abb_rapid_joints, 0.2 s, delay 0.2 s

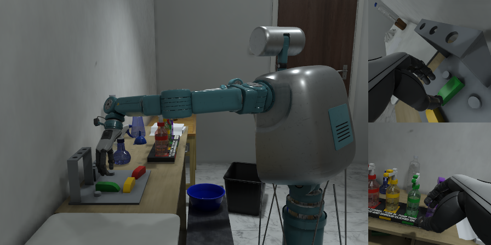R joints 68 32 -41 105 73 -55 27, 578 -28 950, -4 64 -77, 81 47 35, 32, tips 15 24 124, 21 70 125, 4 71 125. L joints 117 80 -110 78 66 -103 120, 416 653 837, -3 -7 -100, 57 -82 4, 36, tips 15 -21 124, 24 -72 125, 7 -72 125. Torso joints 170. Base. Camera -521 1212 1225, 69 -69 -21, -71 -71 -2
T_ROB_R: MoveAbsJ [67.9,32.4,-40.7,105.1,72.9,-55.2,26.7], vmax, fine, tool0;
T_ROB_R: g_MoveTo 31.8;
T_ROB_R: Set_thumb [15.1,23.5,124.2];
T_ROB_R: Set_index [21.4,69.8,125.4];
T_ROB_R: Set_middle [4.0,70.7,125.5];
T_ROB_L: MoveAbsJ [116.7,79.7,-109.9,78.0,66.1,-103.3,119.7], vmax, fine, tool0;
T_ROB_L: g_MoveTo 36.0;
T_ROB_L: Set_thumb [15.2,-21.3,124.1];
T_ROB_L: Set_index [23.7,-72.2,125.2];
T_ROB_L: Set_middle [6.6,-72.3,125.0];
Set_torso [170.0];
Set_base [0.0,0.0,0.0];

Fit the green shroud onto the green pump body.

T_ROB_R: Set_thumb [15.0,23.4,124.2];
T_ROB_R: Set_index [21.4,70.0,125.4];
T_ROB_R: Set_middle [4.0,70.7,125.4];
T_ROB_L: MoveAbsJ [115.1,79.0,-110.3,78.5,64.7,-103.0,127.1], vmax, fine, tool0;
T_ROB_L: g_MoveTo 35.6;
T_ROB_L: Set_thumb [15.3,-21.2,124.0];
T_ROB_L: Set_index [23.9,-72.3,124.5];
T_ROB_L: Set_middle [6.6,-71.9,125.2];
